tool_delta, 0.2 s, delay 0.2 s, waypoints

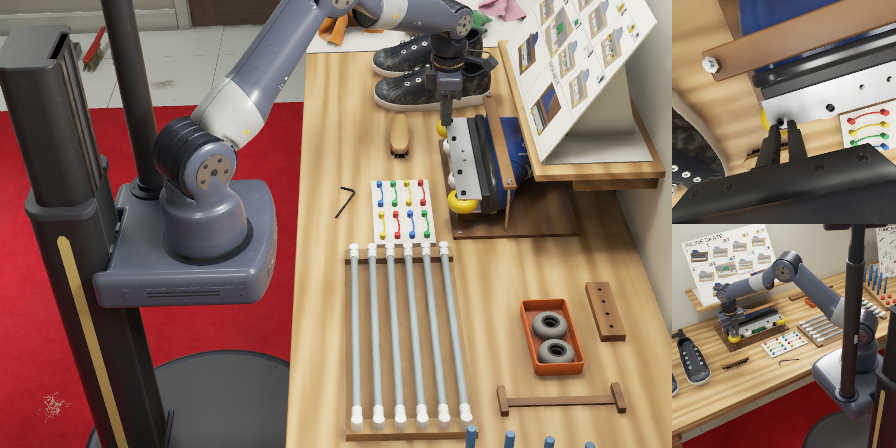R 190 1051 1634, 0 100 -1, 0 -1 -100, 12. Base. Camera 1144, -2 63 78, 100 4 0

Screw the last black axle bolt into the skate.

R524493500501500499499
